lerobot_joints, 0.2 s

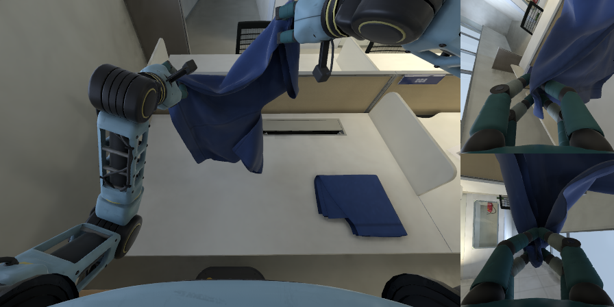R joints 100 53 -73 124 56 -73 -30, 547 -120 1409, 86 22 -46, -25 97 1, 0, tips 19 -2 131, 19 6 132, -19 8 130, -19 -9 130. L joints 27 6 -21 132 -4 -100 48, 536 138 1284, 85 -4 -52, -48 -47 -74, 0, tips 18 -1 129, 19 -14 134, -19 -8 133, -19 7 132. Torso joints 885. Base. Head 0 55. Camera 126 -1 1574, 57 0 -82, 0 -100 0
{"right_j1.pos": 99.7, "right_j2.pos": 53.1, "right_j3.pos": -72.6, "right_j4.pos": 124.1, "right_j5.pos": 55.7, "right_j6.pos": -73.2, "right_j7.pos": -29.5, "right_grip.pos": 0, "right_thumb_x.pos": 18.6, "right_thumb_y.pos": -2.4, "right_thumb_z.pos": 131.1, "right_index_x.pos": 18.6, "right_index_y.pos": 6.4, "right_index_z.pos": 132.4, "right_middle_x.pos": -18.6, "right_middle_y.pos": 8.1, "right_middle_z.pos": 129.7, "right_ring_x.pos": -18.6, "right_ring_y.pos": -8.9, "right_ring_z.pos": 129.8, "left_j1.pos": 27.4, "left_j2.pos": 5.7, "left_j3.pos": -20.8, "left_j4.pos": 131.7, "left_j5.pos": -3.8, "left_j6.pos": -99.7, "left_j7.pos": 48.2, "left_grip.pos": 0, "left_thumb_x.pos": 18.5, "left_thumb_y.pos": -0.7, "left_thumb_z.pos": 129.3, "left_index_x.pos": 18.6, "left_index_y.pos": -13.5, "left_index_z.pos": 134.2, "left_middle_x.pos": -18.6, "left_middle_y.pos": -8.4, "left_middle_z.pos": 133.1, "left_ring_x.pos": -18.6, "left_ring_y.pos": 7.3, "left_ring_z.pos": 132.4, "t1.pos": 885.1, "forward.pos": 0.0, "left.pos": 0.0, "turn_left.pos": 0.0, "pan.pos": 0.0, "tilt.pos": 55.1}

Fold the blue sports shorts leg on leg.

{"right_j1.pos": 100.3, "right_j2.pos": 52.9, "right_j3.pos": -72.8, "right_j4.pos": 122.3, "right_j5.pos": 58.4, "right_j6.pos": -76.7, "right_j7.pos": -30.0, "right_grip.pos": 0, "right_thumb_x.pos": 18.6, "right_thumb_y.pos": 26.6, "right_thumb_z.pos": 109.9, "right_index_x.pos": 18.6, "right_index_y.pos": -35.7, "right_index_z.pos": 95.4, "right_middle_x.pos": -18.6, "right_middle_y.pos": -28.4, "right_middle_z.pos": 100.5, "right_ring_x.pos": -18.6, "right_ring_y.pos": 28.3, "right_ring_z.pos": 101.5, "left_j1.pos": 35.1, "left_j2.pos": 6.8, "left_j3.pos": -18.4, "left_j4.pos": 129.2, "left_j5.pos": 2.7, "left_j6.pos": -105.6, "left_j7.pos": 40.0, "left_grip.pos": 0, "left_thumb_x.pos": 18.6, "left_thumb_y.pos": -27.0, "left_thumb_z.pos": 110.3, "left_index_x.pos": 18.6, "left_index_y.pos": 35.1, "left_index_z.pos": 94.9, "left_middle_x.pos": -18.6, "left_middle_y.pos": 35.0, "left_middle_z.pos": 96.2, "left_ring_x.pos": -18.6, "left_ring_y.pos": -34.8, "left_ring_z.pos": 96.1, "t1.pos": 885.1, "forward.pos": 0.0, "left.pos": 0.0, "turn_left.pos": 0.0, "pan.pos": 0.0, "tilt.pos": 55.0}
